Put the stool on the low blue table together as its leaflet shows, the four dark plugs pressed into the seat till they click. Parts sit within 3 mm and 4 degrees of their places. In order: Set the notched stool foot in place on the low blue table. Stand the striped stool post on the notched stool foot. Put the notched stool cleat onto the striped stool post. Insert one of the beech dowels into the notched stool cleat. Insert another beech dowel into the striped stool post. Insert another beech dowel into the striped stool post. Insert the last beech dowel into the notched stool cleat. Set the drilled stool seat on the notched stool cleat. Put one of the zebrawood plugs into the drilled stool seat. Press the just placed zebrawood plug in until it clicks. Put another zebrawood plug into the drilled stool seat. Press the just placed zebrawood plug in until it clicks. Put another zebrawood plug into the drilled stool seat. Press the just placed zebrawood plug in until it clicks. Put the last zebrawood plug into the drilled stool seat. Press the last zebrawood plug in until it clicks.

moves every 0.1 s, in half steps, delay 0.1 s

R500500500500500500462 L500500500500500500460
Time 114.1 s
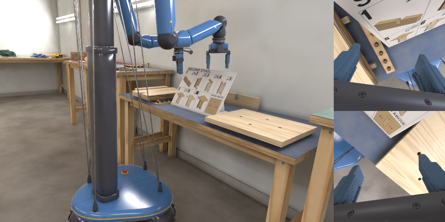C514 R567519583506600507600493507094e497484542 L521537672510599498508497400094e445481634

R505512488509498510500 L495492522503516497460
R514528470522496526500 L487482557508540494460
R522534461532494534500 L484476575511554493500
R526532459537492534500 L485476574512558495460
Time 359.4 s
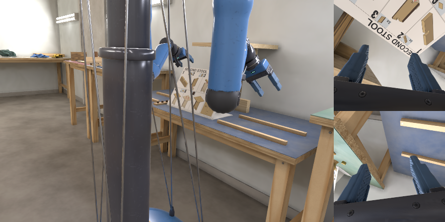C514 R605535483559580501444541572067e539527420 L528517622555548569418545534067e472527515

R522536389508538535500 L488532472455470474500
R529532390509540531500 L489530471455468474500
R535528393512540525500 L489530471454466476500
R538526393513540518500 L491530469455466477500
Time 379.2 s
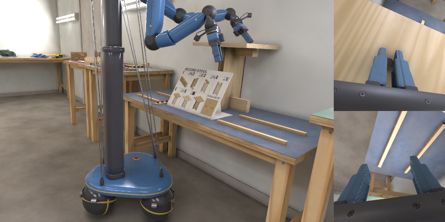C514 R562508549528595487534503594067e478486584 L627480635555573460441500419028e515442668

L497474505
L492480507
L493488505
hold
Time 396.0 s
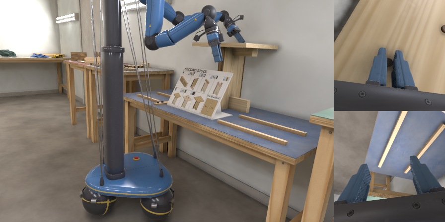C514 R562508549528595487534503594067e478486584 L624481670555574461441501419014e514445685

L501536498
L501542498
L506504501500500500500
hold
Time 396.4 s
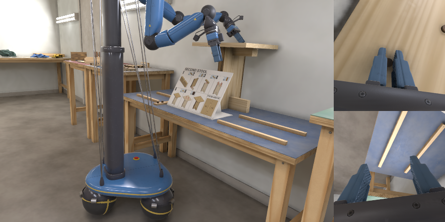C514 R561508549528595487534503594067e478486584 L624481670555573460441501419014e513446685

hold
hold
hold
hold
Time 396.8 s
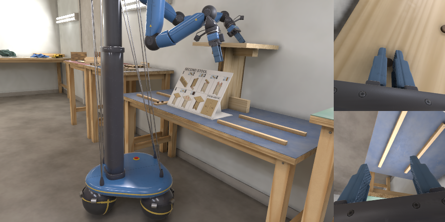C514 R562508549528595487534503594067e478486584 L624481669555574460441500420014e513446685

hold
L504502500500500500500
L504502500
hold
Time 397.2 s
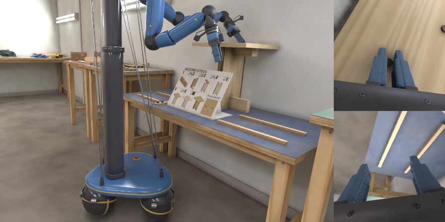C514 R562508549528595487534503594067e478486584 L624481669554574460441500420014e513446685

hold
hold
L502502501500500500514
L504502502
L505504503
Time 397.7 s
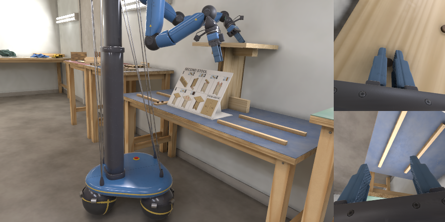C514 R562508549528595487534503594067e478486584 L624481669554574460441500420014e514445685

hold
hold
hold
hold
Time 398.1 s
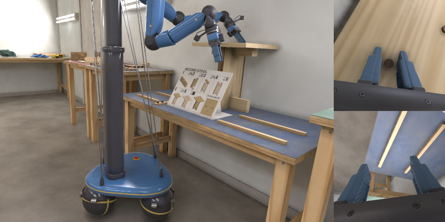C514 R562508549528595487534503594067e478486584 L625481670554574460441500420028e514445685

L503498499
L503488499
L500478500
L496476503
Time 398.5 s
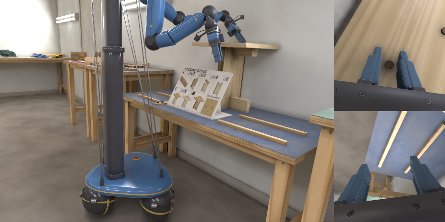C514 R562508549528595487534503594067e478486584 L625478670554574460441500420028e514445685

L496484503
hold
hold
hold
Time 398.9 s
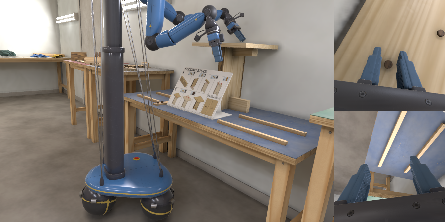C514 R562508549528595487534503594067e478486584 L625476670554574460441500420028e514445685

L500500500500500500472
hold
hold
hold
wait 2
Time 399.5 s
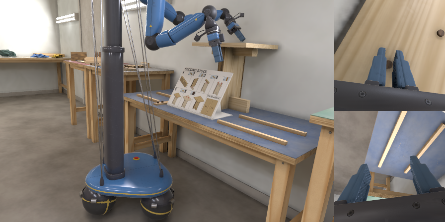C514 R562508549528595487534503594067e478486584 L624476670554574460441500420001e514445685

hold
L500502500
L498508499
L498510499
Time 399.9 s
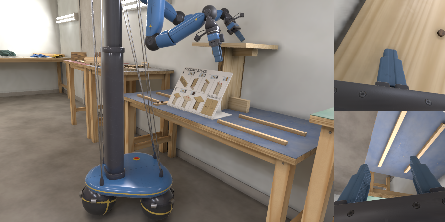C514 R562508549528595487534503594067e478486584 L624477670554574460441500420000e514445685

L498510499
L500510500
L500510500
L498512499
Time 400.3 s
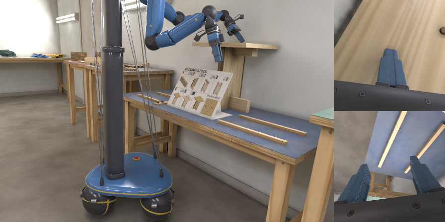C514 R562508549528595487534503594067e478486584 L624479670554574460441500420000e514445685

L498516499
L498520499502500501500
L498526499
L498530499
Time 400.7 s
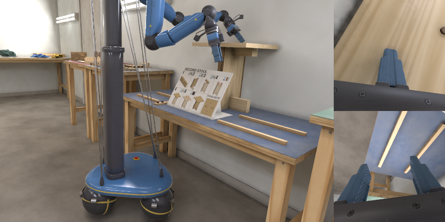C514 R562508549528595487534503594067e478486584 L624479670556573460441502419000e513446685

L496532498
L496536498
L496542498
L496546498
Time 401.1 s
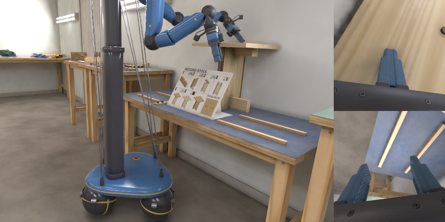C514 R561508549528595487534503594067e478486584 L624480670557572460441503419000e513446685

L496550498
L508506502499500502500
hold
hold
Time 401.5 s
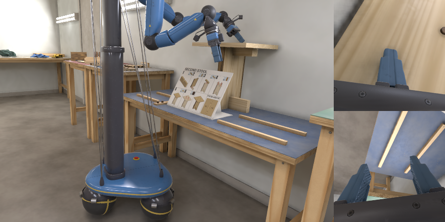C514 R562508549528595487534503594067e478486584 L625479670558571460441502419000e513447685

hold
hold
L494506499502500501500
L496506498502500501528
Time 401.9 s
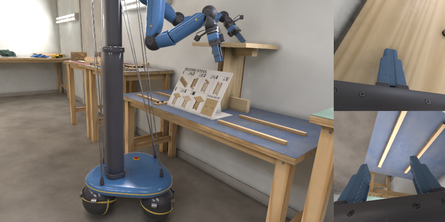C514 R562508549528595487534503594067e478486584 L625479670558571460441503419000e513447685

L498504499
L497500501
L490480506
L477454515
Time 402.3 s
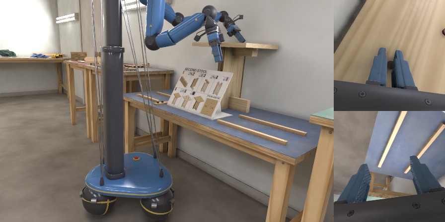C514 R562508549528595487534503594067e478486584 L625478671557572460441503419028e512447685

L455442536496502498500
L433450554494504499500
L417462564496506500500
L410474565498506499500
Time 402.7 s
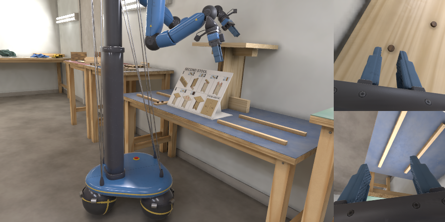C514 R562508549528595487534503594067e478486584 L611467681557570457439501421028e505455691

L405488562500506500500
L400500558502504501500
L397510550504504502500
L395520546505504503500
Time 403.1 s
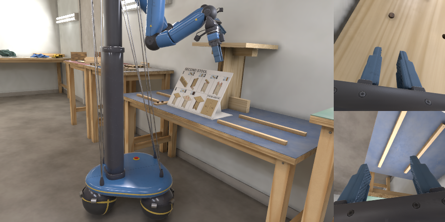C514 R562508550528595487534503594067e478486584 L589466694556571457437502422028e492466696

L396530544505502503500
L397540541507500504500
L400548535506498505500
L401558529506498505500
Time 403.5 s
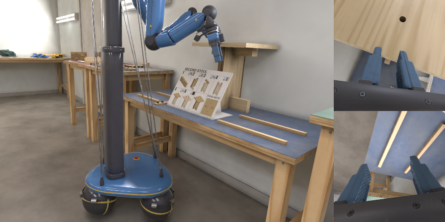C514 R562508549528595487534503594067e478486584 L566475703555574461437505422028e475476696

L406566523506498505500
L411574518505496507500
L416582512505494507500
L421588506505494507500
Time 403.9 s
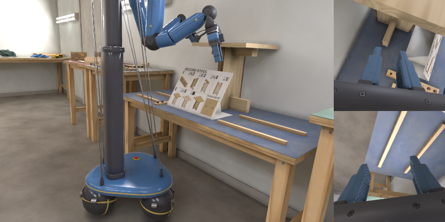C514 R562508549528595487534503594067e478486584 L547491707553578466440506420028e457484689

L428592498505496507500
L432594493504496506500
L437596487504498506500
L441596480504498506500
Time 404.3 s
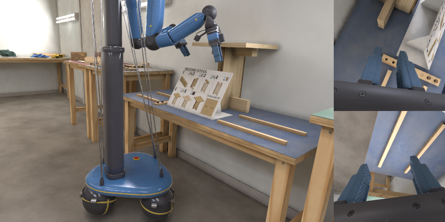C514 R562508549528595487534503594067e478486584 L531512705550581469442505419028e440486679

L443596472502498505500
L444596468502500505500
L446594465
L445592457
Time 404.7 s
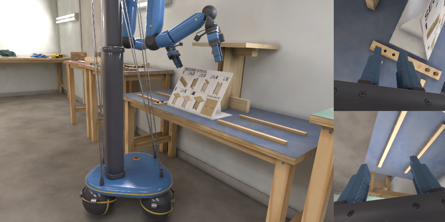C514 R562508549528595487534503594067e478486584 L519533698547583471442504419028e426485669

L446588451500502500500
L446584447
L444580441499500497500
L444576437497500496500
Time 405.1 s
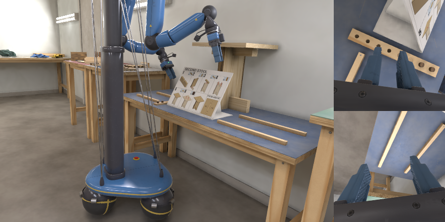C514 R562508549528595487534503594067e478486584 L507553686547583470441504419028e415482662

L443570434494498495500
L443566430492496494500
L448560430491492491500
L457556434487488489500
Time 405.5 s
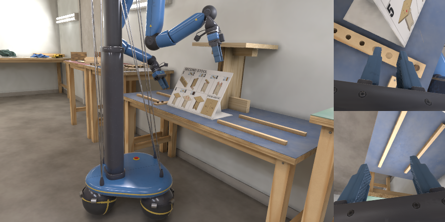C514 R562508549528595487534503594067e478486584 L495568671552579467444503417028e404478660

L479554456489490495500
L503552479
L512542493
L506530496
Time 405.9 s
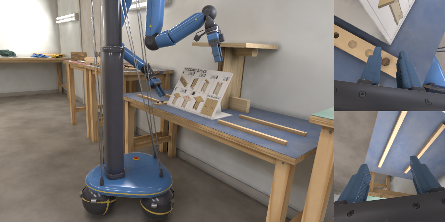C514 R562508549528595487534503594067e478486584 L493579664556576466448500415028e405480667

L501516498
L500504500
hold
hold
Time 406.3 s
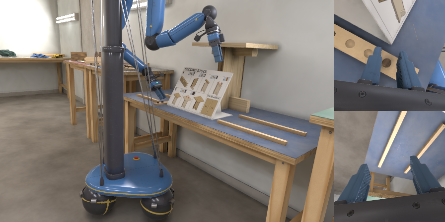C514 R562508549528595487534503594067e478486584 L493581664556576466448500415028e407480667

L502512501498498499500
L504524500497498501472
L504518500
hold
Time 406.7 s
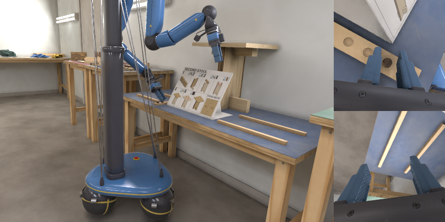C514 R562508549528595487534503594067e478486584 L494585664556575465448499414027e409481668

hold
hold
hold
R500500500 L500496500
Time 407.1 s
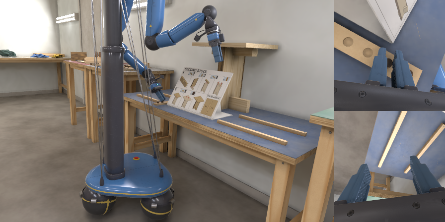C514 R562508549528595487534503594067e478486584 L494585664556576465448499414014e409481668

L500480500
L499462502
L493448505
L491440509
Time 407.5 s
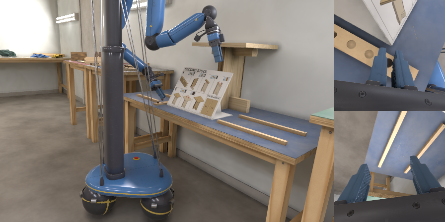C514 R562508549528595487534503594067e478486584 L493577665555576465448499414014e404479666

L513436524503504499500
L539434539506506496500
L561432552511506496500
L572430558513506497500
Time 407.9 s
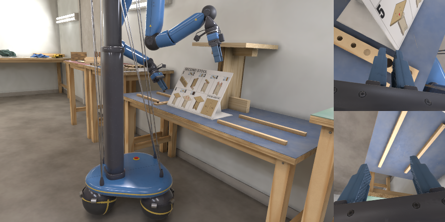C514 R562508549528595487534503594067e478486584 L500562673556576467445504416014e405479661

L571424559513506497500
L565418559512502495500
L559414556512500495500
L554408553513498497500
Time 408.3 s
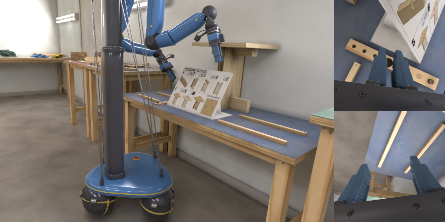C514 R562508549528595487534503594067e478486584 L515544686557577473444513418014e413482663

L550404552511496496500
L548402548512496495500
L544396542510494494500
L540394536507492495500
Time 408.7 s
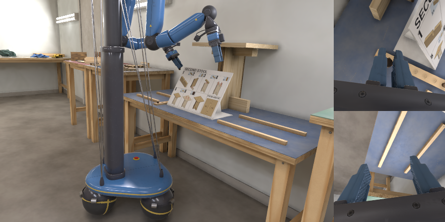C514 R562508549528595487534503594067e478486584 L525522697561577482447522418014e421484667

L537390529507492495500
L536388522506492492500
L536388513504492493500
L539388502502494492500
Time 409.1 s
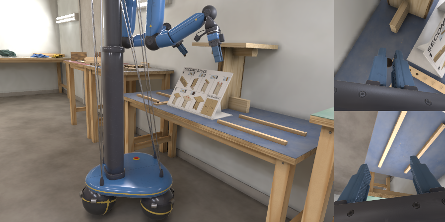C514 R562508549528595487534503594067e478486584 L533497702565575489454528416014e431486673

L546390489498496490500
L554396476495500493500
L564412460491504496500
L576428446488508496500
